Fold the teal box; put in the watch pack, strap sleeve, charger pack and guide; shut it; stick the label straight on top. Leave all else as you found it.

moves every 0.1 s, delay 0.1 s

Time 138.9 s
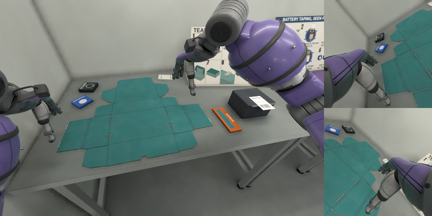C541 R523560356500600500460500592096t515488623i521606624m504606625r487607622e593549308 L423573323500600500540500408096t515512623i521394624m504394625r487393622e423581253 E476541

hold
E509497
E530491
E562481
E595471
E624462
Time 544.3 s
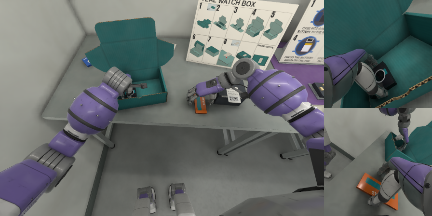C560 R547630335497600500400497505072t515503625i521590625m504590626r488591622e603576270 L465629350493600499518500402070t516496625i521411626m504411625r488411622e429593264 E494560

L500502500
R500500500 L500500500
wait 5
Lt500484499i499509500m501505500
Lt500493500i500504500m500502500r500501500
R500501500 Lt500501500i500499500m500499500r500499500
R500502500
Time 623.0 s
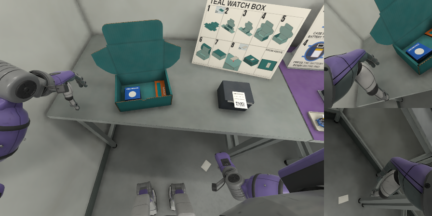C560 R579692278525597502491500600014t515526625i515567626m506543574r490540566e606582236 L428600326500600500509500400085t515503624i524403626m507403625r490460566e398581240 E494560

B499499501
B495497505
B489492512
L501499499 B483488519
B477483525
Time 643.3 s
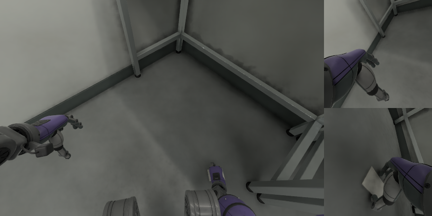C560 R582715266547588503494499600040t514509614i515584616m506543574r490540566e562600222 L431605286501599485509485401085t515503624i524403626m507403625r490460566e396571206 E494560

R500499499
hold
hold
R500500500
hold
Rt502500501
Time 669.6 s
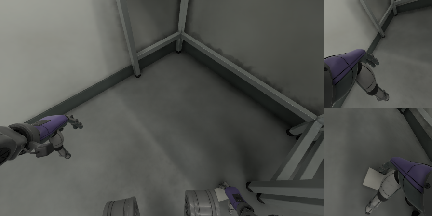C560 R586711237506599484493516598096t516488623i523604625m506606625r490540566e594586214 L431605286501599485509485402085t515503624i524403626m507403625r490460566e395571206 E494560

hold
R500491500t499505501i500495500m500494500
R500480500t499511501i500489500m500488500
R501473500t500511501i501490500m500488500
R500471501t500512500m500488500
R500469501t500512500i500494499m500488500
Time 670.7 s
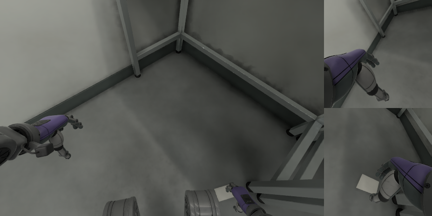C560 R586692238506598484493517598049t515515624i524580625m506578625r490540566e609571209 L431605286501599485509485402085t515503624i524403626m507403625r490460566e395571206 E494560

Rt500502500i500495500m500495500
Rt500502500i500497500m500498500
Rm500499500
R499500500t500506499i500496499m500498499r500500499
R495500502500497501500t500501500i500499500m500499500
R489500504501493503500t500505499i500497499m500497499
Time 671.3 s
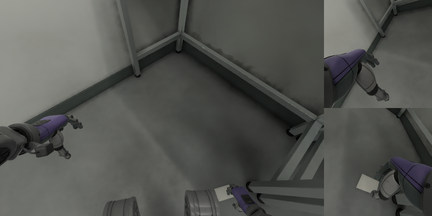C560 R586692238506598484493517598031t515523624i524569625m506570625r490540566e609571209 L431605286501599485509485402085t515503624i524403626m507403625r490460566e395571206 E494560

R483499505502488504500t500499500i500502500m500500501
R477498505502482505500r500500501
R472498504502477506500e498503502
R469498502501473505500e497504500
R468498498501470504500
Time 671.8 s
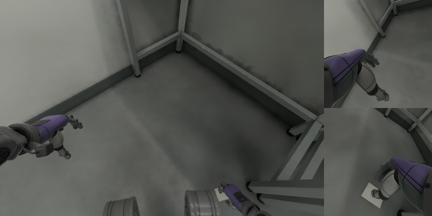C560 R576691240503599488466512593030t515524624i524569625m506569626r490540566e609572210 L431605286501599485509485402085t515503624i524403626m507403625r490460566e395571206 E494560

R471498495501467502500e497504502
R478500491500466500500e496504500
R484502489499464497500
R493504490499465494500e497504504
R501505490499466491500
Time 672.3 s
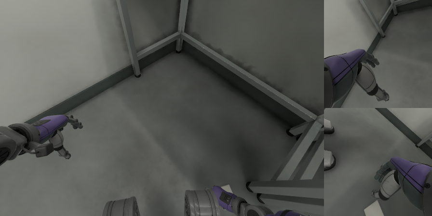C560 R563691238508599491418512556030t515524624i524569625m506569626r490540566e606574210 L431605286501599485509485402085t515503624i524403626m507403625r490460566e395571206 E494560

R510506494500467488500e498504505
R515506497500471487500
R519505502501474486500
R521504506501478485500
R520502507501482486500
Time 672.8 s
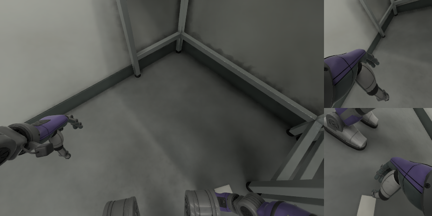C560 R570694236534594504406535499030t515524624i524569625m506569626r490540566e604577212 L431605286501599485509485402085t515503624i524403626m507403625r490460566e395571206 E494560

R517501508501486489500
R513500507502490491500
R508500504501494494500
R503500501
R501500501
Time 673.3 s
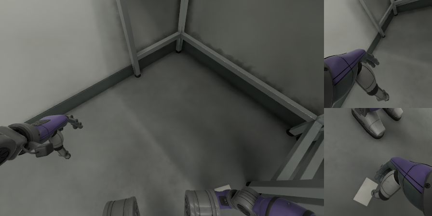C560 R578694239548587514415549482030t515524624i524569625m506569626r490540566e604578212 L431605286501599485509485402085t515503624i524403626m507403625r490460566e395571206 E494560

hold
hold
R498507500501500498500
R496513500501500497500
R495516500501500496500
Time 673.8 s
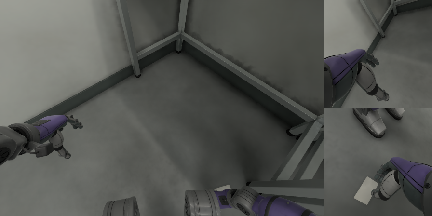C560 R578696239549586514416551482030t515524624i524569625m506569626r490540566e601580212 L431605286501599485509485402085t515503624i524403626m507403625r490460566e395571206 E494560

R496516500501500496500
R496516500501500496500
R496517501501500496500
R497518501502501495500
R498518500502501495500
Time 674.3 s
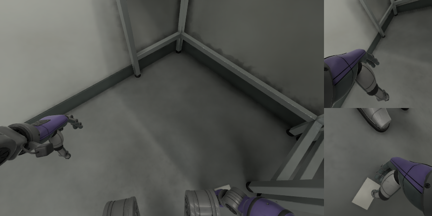C560 R576704240555582516420557483030t515524624i524569625m506569626r490540566e593586212 L431605286501599485509485402085t515503624i524403626m507403625r490460566e395571206 E494560

R498512500501500496500
hold
hold
hold
R500501499
R500502500
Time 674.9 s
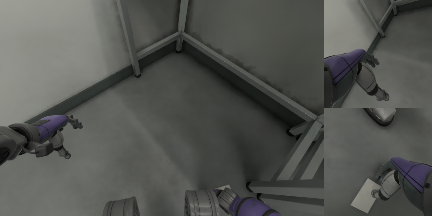C560 R576709240560579517423562484030t515524624i524569625m506569626r490540566e587590212 L431605286501599485509485402085t515503624i524403626m507403625r490460566e395571206 E494560

R499503500
hold
R500501500
Rm500502500
hold
R500501500
hold
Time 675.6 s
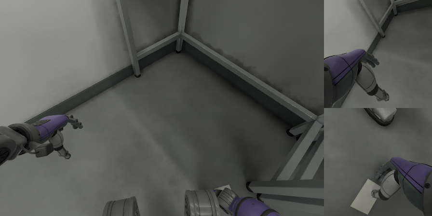C560 R576710240559579517423562484029t515524624i524569625m506568625r490540566e586591213 L431605286501599485509485402085t515503624i524403626m507403625r490460566e395571206 E494560

Rm500503500
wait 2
R501501501499500502500m500504501
R501501501499500504500i500500501
R501501501499500505500m501504502
R502501500498500506500m500504502
R502501501498500506500
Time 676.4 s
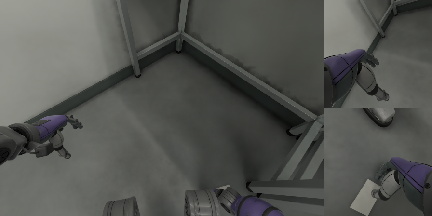C560 R576710240555582516420558484029t515524624i524568625m506569625r490540566e588590215 L431605286501599485509485402085t515503624i524403626m507403625r490460566e395571206 E494560

R502501501498500506500
R502502501498500506500
R502501501499500506500i500502500
R503501501499500505500
R504501501i500503500m500502500
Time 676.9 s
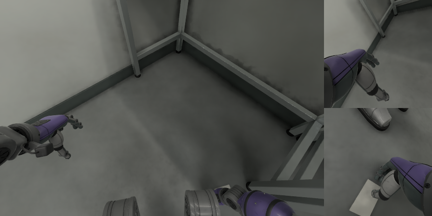C560 R576711240546588513414548482030t515524624i524568626m506570626r490540566e593588221 L431605286501599485509485402085t515503624i524403626m507403625r490460566e395571206 E494560

R505501501
R506501502
R508501502
R510502502m500499499
R510502502m500498499
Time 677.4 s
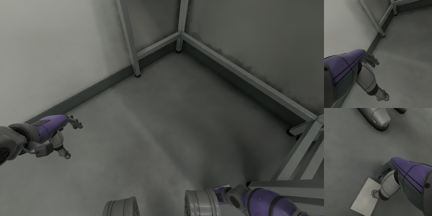C560 R578710241543589512413545482032t515524624i523571625m506572626r490540566e595587224 L431605286501599485509485402085t515503624i524403626m507403625r490460566e395571206 E494560

R513501502m500498500
R513501502i501499500
R512501502
R511501502
R510501501
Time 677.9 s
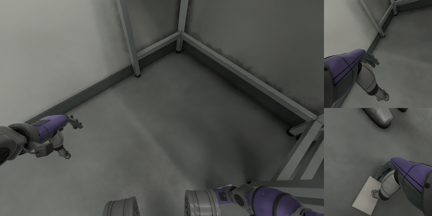C560 R583710241544589513413545482031t515524624i524570625m506570625r490540566e597586226 L431605286501599485509485402085t515503624i524403626m507403625r490460566e395571206 E494560

R510501502
R510501502
R508501502
Ri499499501
hold
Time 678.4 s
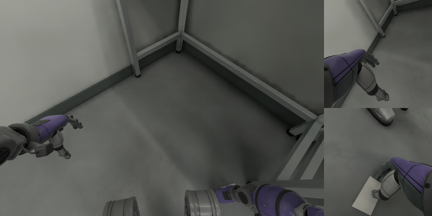C560 R588711242544589512413545482031t515524624i524570625m506569625r490540566e598585228 L431605286501599485509485402085t515503624i524403626m507403625r490460566e395571206 E494560

hold
R502501501
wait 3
R503501501i500501500
R507501502
R509501503
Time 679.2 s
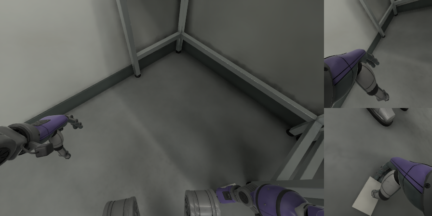C560 R588710242543589512413545481030t515524624i523569626m506570626r490540566e599585228 L431605286501599485509485402085t515503624i524403626m507403625r490460566e395571206 E494560

R510501502499500499500i500500499
R510501502
R510501502
R508501502
R508501501499499500500
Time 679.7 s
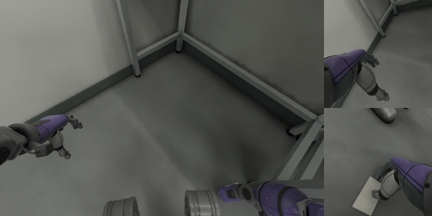C560 R593711243544589511413546481030t515524624i523569625m506570626r490540566e599585231 L431605286501599485509485402085t515503624i524403626m507403625r490460566e395571206 E494560

R507501502
R509501502i501500501
R508501502499500499500
R509501502
R510501502
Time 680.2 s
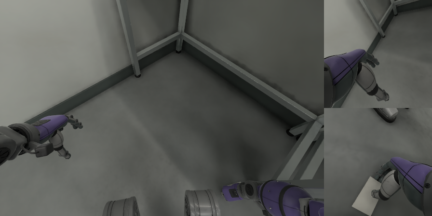C560 R597711244544589510413545480030t515524624i524569625m506569626r490540566e599585232 L431605286501599485509485402085t515503624i524403626m507403625r490460566e395571206 E494560

R511501502
R508501501
R507501501i500501501
R506501500
R505501501i500501500
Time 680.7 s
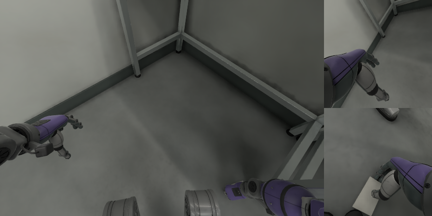C560 R600711245544589510413545480030t515524624i524569626m506570626r490540566e599585231 L431605286501599485509485402085t515503624i524403626m507403625r490460566e395571206 E494560

R505502501500500499500i500501500
R505501501
hold
hold
R503501500m500498500
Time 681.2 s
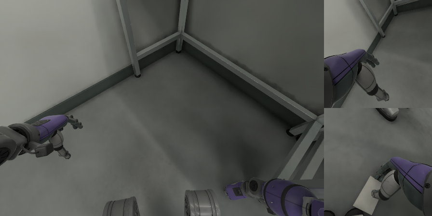C560 R601710245544589510413545480032t515524624i524571626m506571626r490540566e599585231 L431605286501599485509485402085t515503624i524403626m507403625r490460566e395571206 E494560

Ri499499499
Rm500497499
Ri499498499
hold
R501501500500499498500m500496500
R499502500500499495500i500498500
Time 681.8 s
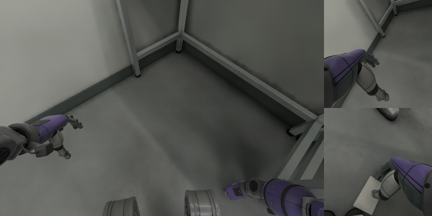C560 R601710245544589510413545479031t515524624i523570625m506571625r490540566e599585231 L431605286501599485509485402085t515503624i524403626m507403625r490460566e395571206 E494560

R498502499500499494500i501499500m500496500
R500502500501499495500
R501502500501500496500
R501502500501500496500i501501501
Ri501502501
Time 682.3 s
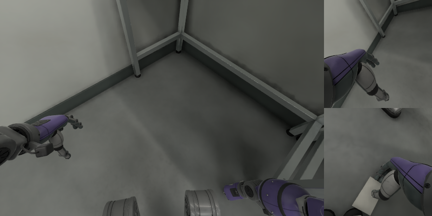C560 R600711245551585512417552479028t515524624i524567625m506567625r490540566e599585233 L431605286501599485509485402085t515503624i524403626m507403625r490460566e395571206 E494560

R502502500500500498500m500500501
Ri500504501m500501501
hold
Ri500505501m500502501
hold
Ri501505501m500502501
Ri501506501m500503501
R502502500
hold
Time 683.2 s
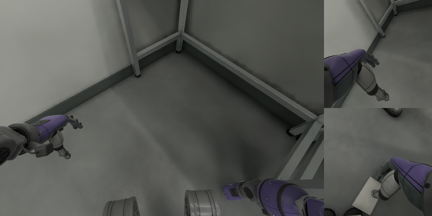C560 R600711245551585512418553478028t515524624i524567625m506568625r490540566e599585233 L431605286501599485509485402085t515503624i524403626m507403625r490460566e396571206 E494560

Ri501506501
Rm500503501
Ri501506501
R502502500i501507502m500503502
R503502500
hold
R504503500i501507501m500503501
R504503500
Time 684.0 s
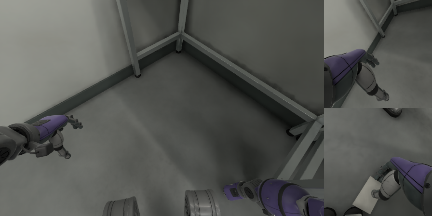C560 R600710245551585512418553479030t515524624i524569626m506569626r490540566e599584233 L431605286501599485509485401085t515503624i524403626m507403625r490460566e396571206 E494560

R505502500
R505502500
R505502500
Rm500500501
hold
Ri501504500m500499500
Ri501503500m500498500
R504502500500501498500
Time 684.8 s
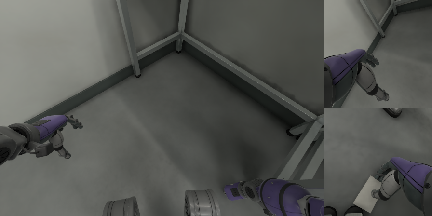C560 R601710245551585512418552478033t515524624i524571626m506572626r490540566e600584233 L431605286501599485509485402085t515503624i524403626m507403625r490460566e396571206 E494560

Rm500497500
Ri501502500
Ri500501500m500496500
R500500500500500500500m500495500
R501501500500500499500i500500501
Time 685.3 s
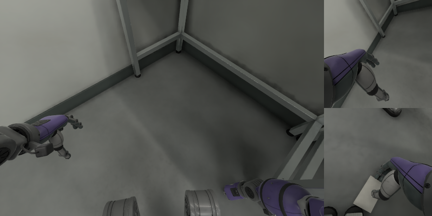C560 R601710245552585511418553479033t515524624i524572625m506572626r490540566e600584232 L431605286501599485509485402085t515503624i524403626m507403625r490460566e395571206 E494560

R503502499501500496500i500498500m500495499
R504501499502500494500i500498500
R504500500502500494500i500498500m500495499
R504500500501500495500
R504499500501500495500
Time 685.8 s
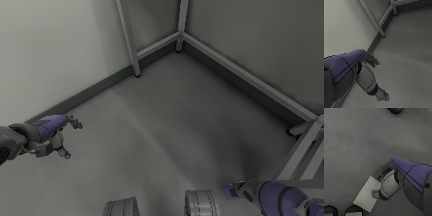C560 R600710245556582513421558480032t515524624i524570626m506571626r490540566e599585230 L431605286501599485509485402085t515503624i524403626m507403625r490460566e395571206 E494560

R504499500501500495500
R504498500501500495500m500493498
R504498500501500495500m500492498
R504498500501499495500m500491497
R504498499501500495500i499498499
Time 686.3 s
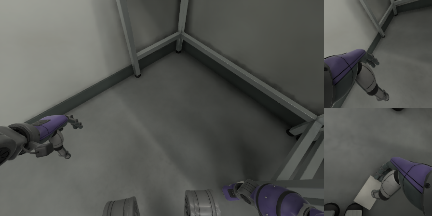C560 R600709245561578514425563481032t515524624i524570626m507572626r490540566e598585226 L431605286501599485509485402085t515503624i524403626m507403625r490460566e395571206 E494560

R504498500501500495500m500490497
R504498501501500495500
R504498500501500495500m499490497
R505497500501500495500
R505497501501500495500
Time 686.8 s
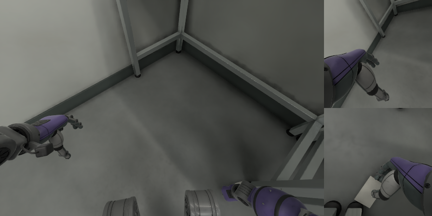C560 R599707244566573516429568482030t515524624i523568625m506570625r490540566e597586222 L431605286501599485509485402085t515503624i524403626m507403625r490460566e395571206 E494560

R506497500501500495500i500501501
R506497501502500495500i501501501
hold
R507500501500500497500m501492499
R507500501
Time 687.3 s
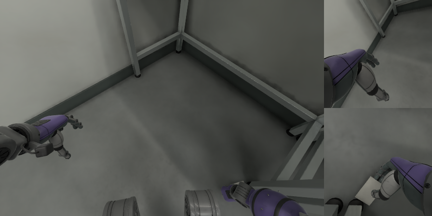C560 R599706244569570517432571483030t515524624i524569626m506568624r490540566e596586220 L431605286501599485509485402085t515503624i524403626m507403625r490460566e395571206 E494560

hold
Rm500494500
hold
hold
hold
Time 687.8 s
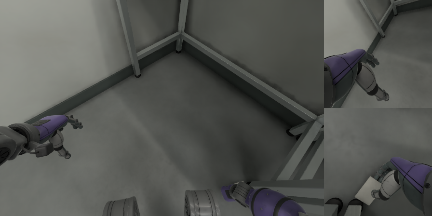C560 R599706245569570517432571482030t515524624i524569626m507569625r490540566e596586220 L431605286501599485509485402085t515503624i524403626m507403625r490460566e395571206 E494560

hold
R506498500501500497500m500493499
R506497500501500496500
R505497500500500496500
R505497501500500496500
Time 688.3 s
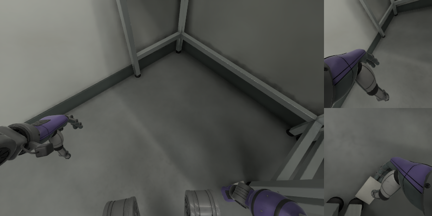C560 R599705244571569517434573483030t515524624i524569626m507568625r490540566e596586219 L431605286501599485509485402085t515503624i524403626m507403625r490460566e395571206 E494560

R506497501m500495499
R506497501501500496500
R505497501501500496500m499498499
R505497501501501496500
R505497501501501496500m499500500
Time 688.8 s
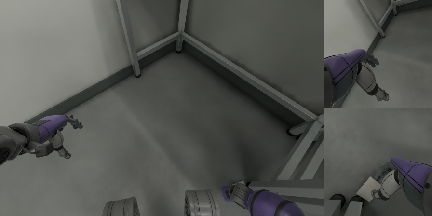C560 R599703244573566518436575483028t515524624i524569626m506565624r490540566e596586218 L431605286501599485509485402085t515503624i524403626m507403625r490460566e395571206 E494560

R504498500501500496500m500501501
R504498501m501502502
R504497501500500497500m501502502
R504497501500500496500m501502502
R505497501501500497500m500502502
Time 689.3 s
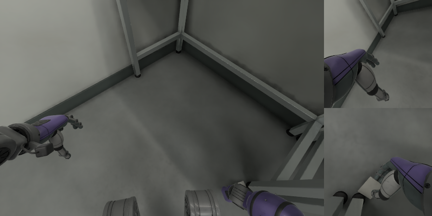C560 R600701244576562518440579484029t515524624i524569626m506567625r490540566e595586217 L431605286501599485509485402085t515503624i524403626m507403625r490460566e395571206 E494560

R505497501501500497500m500502502
R506497501501500497500m500502502
R505497501501500497500
R505497501501500497500m500502501
R505497501501500497500
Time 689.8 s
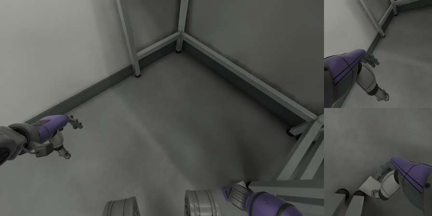C560 R600700245578559519443580485030t515524624i524569626m506569626r490540566e596585216 L431605286501599485509485402085t515503624i524403626m507403625r490460566e395571206 E494560

R505497501500501497500
R505497501500501497500
R505497501501500497500m501501501
hold
R503500501
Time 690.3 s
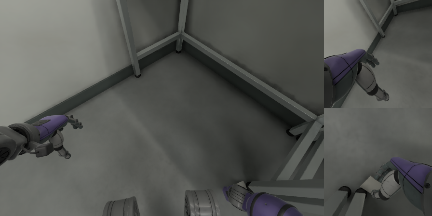C560 R601698245580557519445582485030t515524624i524569626m506569625r490540566e596585215 L431605286501599485509485402085t515503624i524403626m507403625r490460566e395571206 E494560

hold
Rm500502501
hold
hold
Ri498504500
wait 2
Ri498504500
